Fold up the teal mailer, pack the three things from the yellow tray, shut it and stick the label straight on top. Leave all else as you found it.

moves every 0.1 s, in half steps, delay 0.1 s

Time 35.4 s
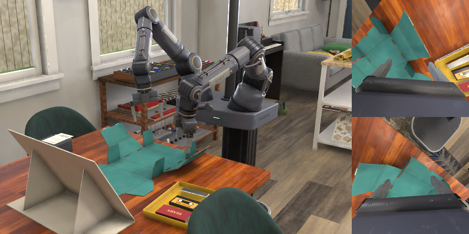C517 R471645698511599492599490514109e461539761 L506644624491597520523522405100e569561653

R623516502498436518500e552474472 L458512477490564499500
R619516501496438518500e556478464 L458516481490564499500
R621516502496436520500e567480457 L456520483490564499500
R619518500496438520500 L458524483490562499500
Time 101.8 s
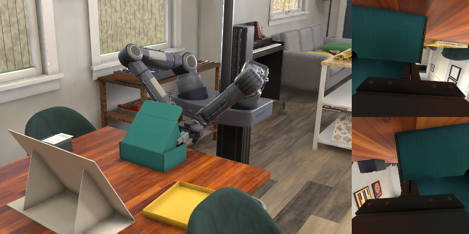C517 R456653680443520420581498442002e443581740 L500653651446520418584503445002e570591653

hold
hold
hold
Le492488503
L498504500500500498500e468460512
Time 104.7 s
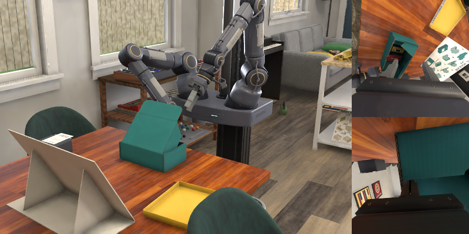C517 R456653680443520420581498442002e443581740 L510619660456583465483454413066e578519714

L435484505502534450500
L413492504508522463500
L395502504515512474500
L385514503518504482500
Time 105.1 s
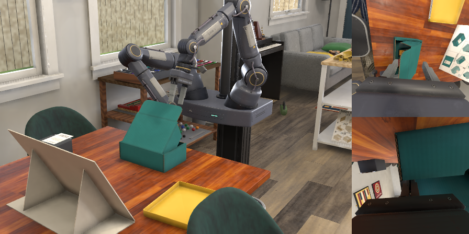C517 R456653681443520420581498442002e443581740 L496614661481595474448468421066e560523715

L413526508515500490500
L469536525
L512540532502500500500
L523544531
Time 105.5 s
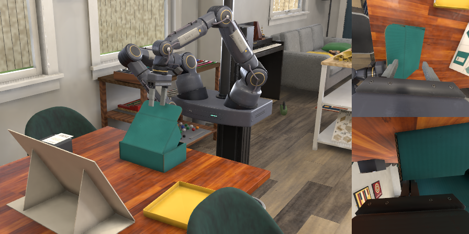C517 R456653680443520420581498442002e443581740 L480619664490598484444481419066e544533711

L516554520
L507560507
L500560496
R496502496502502498500 L492558485500500500497e483510504
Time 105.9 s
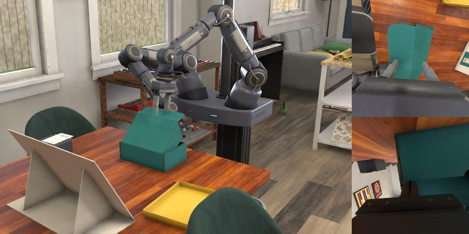C517 R456653681443519420581498442002e443582740 L483628669489598484444481419066e544532712

L489548477500500500496
L485538472
L485528474498500502500
L487520476496500504487
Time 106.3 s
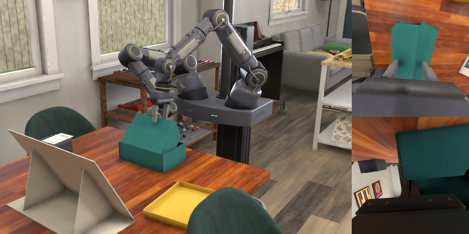C517 R456653680442520421581498441002e443581740 L482637667490598485444482419063e539537710

L488512481489500507475
L490510483480498514500
L493508489476498517490
L493506489476500517490
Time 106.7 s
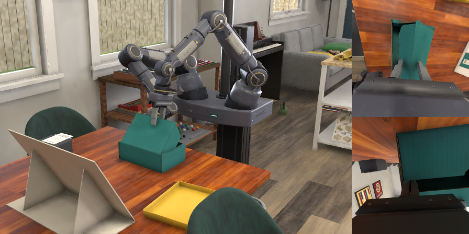C517 R456653680442520421580498441002e443581740 L479639664485596478445473421038e538538711

L495506491482500514494
L497504492491500507500
hold
hold
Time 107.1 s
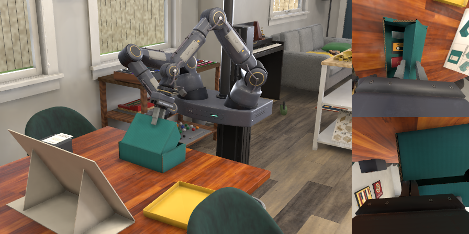C517 R456653680442520421581498441002e443581740 L479639663476591466448458425027e537536717

R502504498500498498512
hold
hold
hold
hold
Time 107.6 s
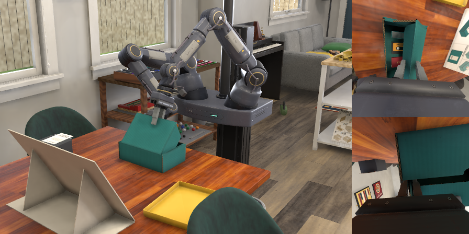C517 R456653681443521421581498441014e443581740 L479639663476591466448458425027e537536717

R498504496500500500500
R509500511
R528492539
R535486562500500502512
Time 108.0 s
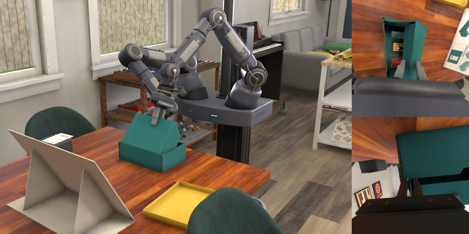C517 R458653683443521421581498441014e443581740 L479639663476591466448458425027e537536716

R528486568501500506500
R505488559508498515500 L502512498493502505500
R475492545517494528500 L506524505483506512500
R452494537520492538500 L509532509476506517500
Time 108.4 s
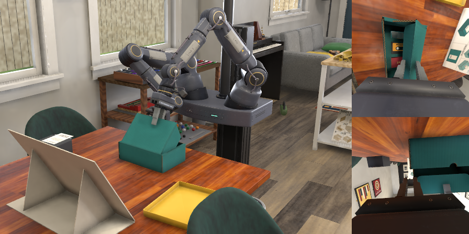C517 R462649696443520420582506443021e443580740 L479640663473589463448454428027e537536717

R442496534522492541500e500468514 L509536511474504519500
R438494531523494543500e498470518 L509536509473502521500
R436494531523494543500e500470516 L509536509473500521500
R436496531522492541500 L507532505476500517500
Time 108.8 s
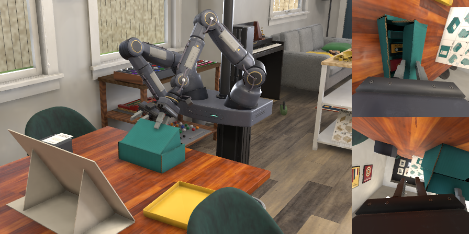C517 R450648704442515420578539451026e443573743 L481646666460576448455435439027e530540731

R438496531522492541500 L506526503480500514500
R433500521522494539500 L504518500487500509515
R427508504522494539500 L502510498494500503500
R421512491520492538500 L506508503511500491525
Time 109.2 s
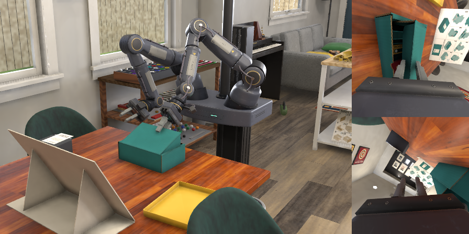C517 R436647710443511419565567463026e444568745 L482650667454565439461424448027e521551745

R419516487522492539500 L513512512533500476500
R419516487522494539500 L514512516546500467500
R419516489522494539500 L513512512546500465497
R417516490520494538500 L511516509542502467500
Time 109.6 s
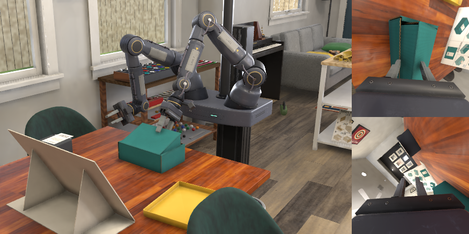C517 R419649708445507417544587478026e445569744 L484652670467583456450445433053e529541731

R419516489520494537500 L507522507537502472500
R419518487522494539500 L506526505531500477500e517502444
R421518483522492539500 L504528504524500483500e504508466
R424520477518494534500 L502526502520500486500
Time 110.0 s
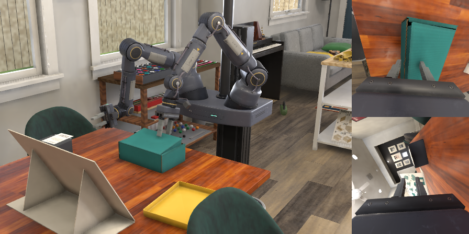C517 R402652705448504415518598494026e444574742 L486655672483596478442472423050e536540710

R427522468515496526500 L500522500516500488500
R435526456510498515500 L500518498511500491500
R442530447 L500522498504500496503
R457526453 L500520496
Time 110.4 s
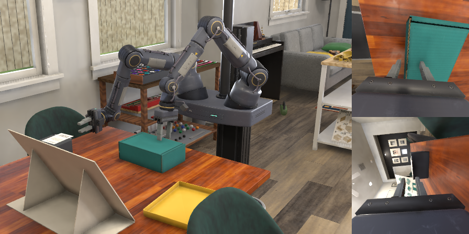C517 R387656698450504413501600503026e443582740 L486659672491599487440484421050e535543704

R481514476 L500514496
R495506491
hold
hold
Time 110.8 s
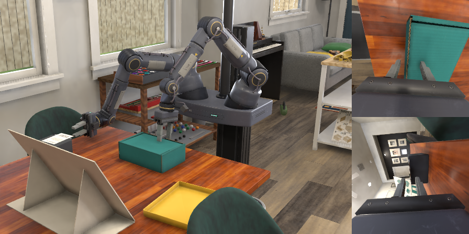C517 R383658694450504413502600503026e442587739 L486659672490599487440483421053e534544704

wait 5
R500506498
hold
hold
hold
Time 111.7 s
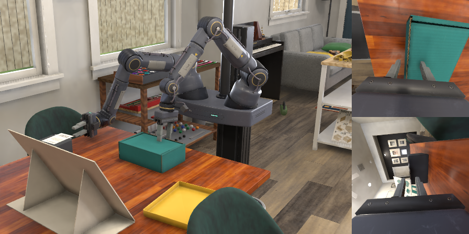C517 R383659694450504414502600503026e442587739 L486659672490599487440483421053e534544704

R492502483 L498484496
R483502470 L497456492504500498460
R478502459 L486442464508500499460
R477502457 L477450435512500497460
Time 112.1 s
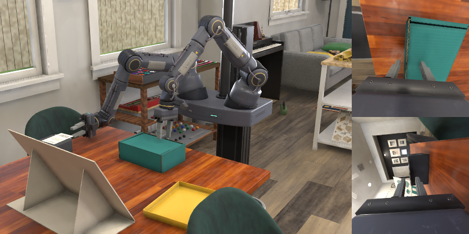C517 R381659691450504414502600503026e442587739 L486655672491599488440485421053e536542704

R479504457 L472468410516500498500
R482504466 L475482401516500498460
R488504479 L480490397516500498468
R493502487500500500474 L481490405514502500500
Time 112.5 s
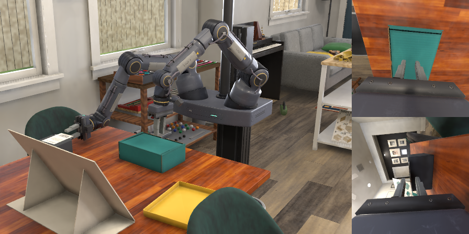C517 R377659683450504414502600503026e443590738 L481647656493600498440494420018e539548692

L487494436510500501500
R498504496 L493500473504500500500
L495502493
hold
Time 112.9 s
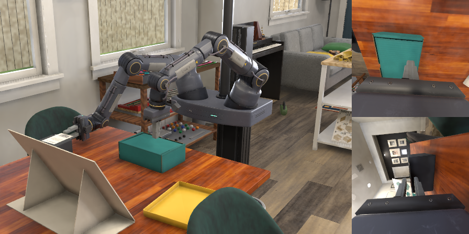C517 R376658682450504414502600503012e443590737 L479645643493600506440501420000e538558683

hold
hold
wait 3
L497502494
hold
